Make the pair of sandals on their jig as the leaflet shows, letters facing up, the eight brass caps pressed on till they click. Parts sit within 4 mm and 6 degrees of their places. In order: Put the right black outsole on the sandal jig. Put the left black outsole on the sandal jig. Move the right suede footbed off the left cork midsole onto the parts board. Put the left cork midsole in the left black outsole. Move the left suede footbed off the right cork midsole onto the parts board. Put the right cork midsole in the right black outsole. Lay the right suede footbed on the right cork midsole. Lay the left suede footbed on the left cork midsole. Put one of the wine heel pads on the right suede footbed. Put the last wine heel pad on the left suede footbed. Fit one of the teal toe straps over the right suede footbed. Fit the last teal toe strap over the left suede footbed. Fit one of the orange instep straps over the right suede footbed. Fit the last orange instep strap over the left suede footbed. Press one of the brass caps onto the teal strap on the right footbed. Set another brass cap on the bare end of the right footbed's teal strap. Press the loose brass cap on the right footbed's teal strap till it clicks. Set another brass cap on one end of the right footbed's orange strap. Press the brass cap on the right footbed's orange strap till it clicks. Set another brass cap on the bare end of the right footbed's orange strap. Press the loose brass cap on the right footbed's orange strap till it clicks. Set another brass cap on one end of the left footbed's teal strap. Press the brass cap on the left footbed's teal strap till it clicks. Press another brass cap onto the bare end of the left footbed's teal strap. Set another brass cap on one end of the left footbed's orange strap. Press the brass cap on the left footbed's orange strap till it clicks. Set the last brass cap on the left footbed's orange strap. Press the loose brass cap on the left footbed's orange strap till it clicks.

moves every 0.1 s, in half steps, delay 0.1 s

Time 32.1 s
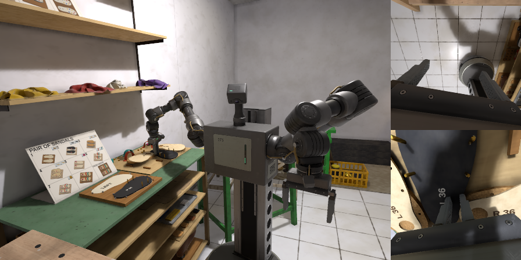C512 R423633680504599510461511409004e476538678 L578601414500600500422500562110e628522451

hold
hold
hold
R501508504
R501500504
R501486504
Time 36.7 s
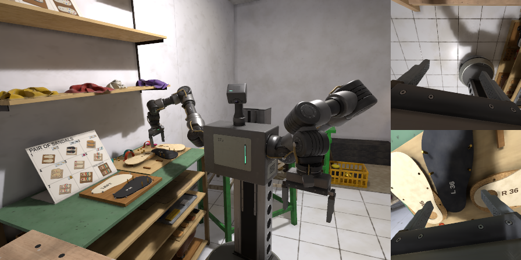C512 R428619685506599511439512422105e483530675 L578601415500600500422500562110e628522451

R510542512
R504528503500502500500
hold
hold
hold
R500512502
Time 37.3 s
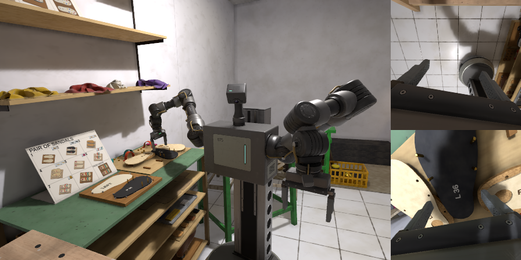C512 R430624686506599511435512425105e484534678 L577601415500600500422500562110e628522451

R499526504
R501538504502500500500
R501540504
R501534504
R502528502
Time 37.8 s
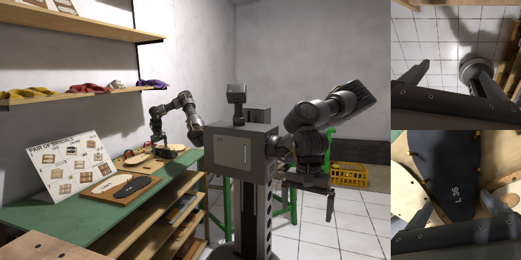C512 R430631687506599512435512425105e482538680 L577601415500600500422500562110e628522451

R502520502500500498460
R502520502501500496460
R501518504503500494460
R499516504503500494460
R503514505505500495460
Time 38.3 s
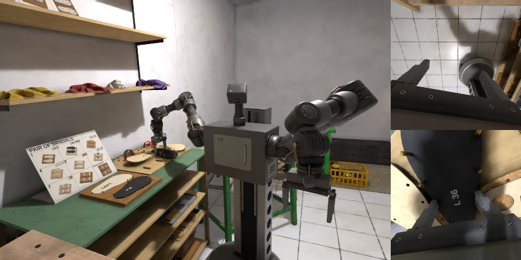C512 R430632687503599510434510425068e483539681 L578602414500600500422500562110e628522451

R503514505503500494460
R503514507503500496460
R501514506503500496468
R503514507502500498500
hold
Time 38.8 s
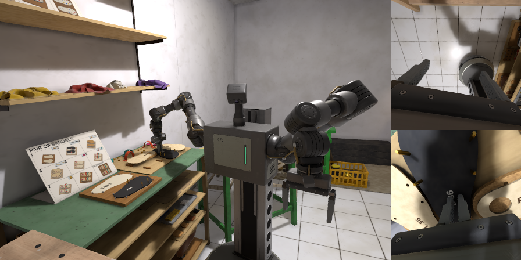C512 R429632686505599511434511425000e482539680 L578602414500600500422500562110e628522451

hold
hold
R505508509
R507502509503500496500
R507486509
R503472507
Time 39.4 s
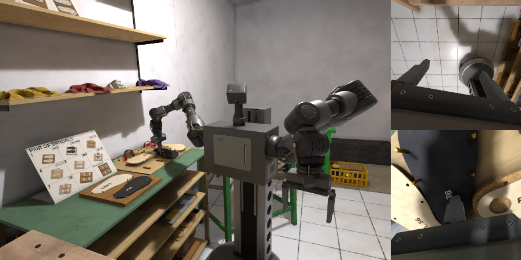C512 R430632687506599511434512426000e482538680 L577601415500600500422500562110e628522451

R502472502
R500484498 L502502498
R498496498
hold
hold
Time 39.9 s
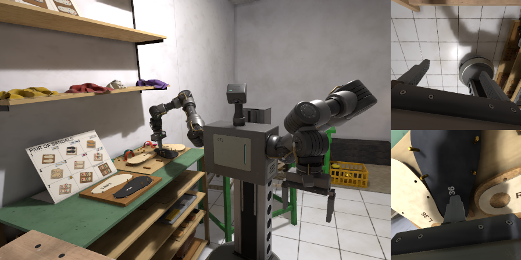C512 R430628688506599512434513426000e483536679 L577601415500600500422500562110e628522451

hold
R502500500500500500540
R502500500500500500540
R502502502500500500540
R500500500500500500540
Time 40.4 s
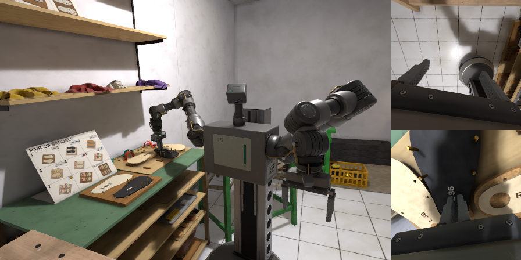C512 R430628688506599512435513426023e483536679 L577601415500600500422500562110e628522451

R500500500500500500540
R500500500500500500540
R500500500500500500540
R500500500500500500532
hold
